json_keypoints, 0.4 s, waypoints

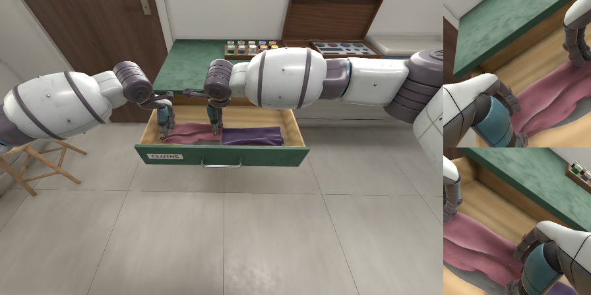R 747 35 729, -25 0 -97, 97 -1 -25, 45, tips 21 26 153, 30 91 154, 6 91 154. L 734 236 727, -25 0 -97, -97 0 25, 45, tips 21 -25 153, 30 -91 155, 6 -91 154. Base. Camera 253 1 1222, 62 1 -79, 2 -100 0
{"right": {"points": [776.3, 34.5, 845.7, 715.2, 35.1, 737.5, 777.8, 34.7, 721.5], "thumb": [21.4, 25.6, 153.1], "index": [30.0, 90.6, 154.1], "middle": [5.8, 90.7, 154.3]}, "left": {"points": [764.8, 236.1, 843.4, 702.9, 235.7, 735.5, 765.8, 235.5, 719.1], "thumb": [21.4, -25.3, 153.1], "index": [29.8, -90.7, 154.7], "middle": [5.8, -90.8, 154.4]}, "base": [0.0, 0.0, 0.000]}

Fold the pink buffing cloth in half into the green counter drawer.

{"right": {"points": [760.2, 31.4, 913.1, 714.1, 32.1, 797.7, 778.5, 31.7, 790.2], "thumb": [21.5, 25.3, 153.8], "index": [30.0, 90.3, 154.0], "middle": [5.9, 91.7, 154.8]}, "left": {"points": [746.8, 235.1, 910.1, 701.2, 235.0, 794.4, 765.9, 234.9, 787.2], "thumb": [21.1, -24.6, 153.2], "index": [29.3, -91.1, 154.7], "middle": [5.5, -91.8, 154.6]}, "base": [0.2, 0.0, 0.000]}
